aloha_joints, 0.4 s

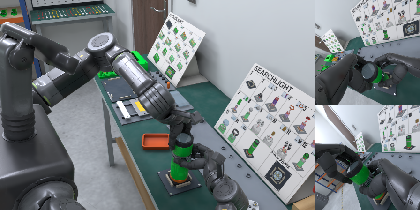R joints 58 51 -54 106 -54 36 -160, 468 -49 911, -40 88 -25, 91 42 1, 50, tips 18 15 124, 23 81 126, 5 79 126, -12 77 121, -27 75 109. L joints 122 6 -94 101 79 -102 118, 463 -33 954, 0 0 -100, -90 -44 1, 44, tips 7 -18 124, 19 -80 125, 4 -74 125, -12 -73 122, -28 -75 109. Torso joints 181. Base. Camera 33 -611 1533, 44 72 -53, 85 -52 0
[2.125, 0.106, -1.645, 1.767, 1.383, -1.783, 2.054, 0.46, 0.007, -0.018, 0.124, 0.019, -0.080, 0.125, 0.004, -0.074, 0.125, -0.012, -0.073, 0.122, -0.028, -0.075, 0.109, 1.010, 0.889, -0.951, 1.848, -0.943, 0.634, -2.798, 0.53, 0.018, 0.015, 0.124, 0.023, 0.081, 0.126, 0.005, 0.079, 0.126, -0.012, 0.077, 0.121, -0.027, 0.075, 0.109, 0.181, 0.000, 0.000, 0.000]

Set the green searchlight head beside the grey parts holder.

[2.128, 0.094, -1.641, 1.750, 1.384, -1.785, 2.056, 0.39, 0.017, -0.016, 0.124, 0.021, -0.078, 0.125, 0.004, -0.076, 0.126, -0.012, -0.073, 0.122, -0.028, -0.074, 0.109, 1.008, 0.890, -0.970, 1.859, -0.964, 0.619, -2.783, 0.37, 0.020, 0.064, 0.105, 0.021, 0.052, 0.118, 0.004, 0.063, 0.121, -0.011, 0.071, 0.120, -0.027, 0.075, 0.109, 0.180, 0.000, 0.000, 0.000]
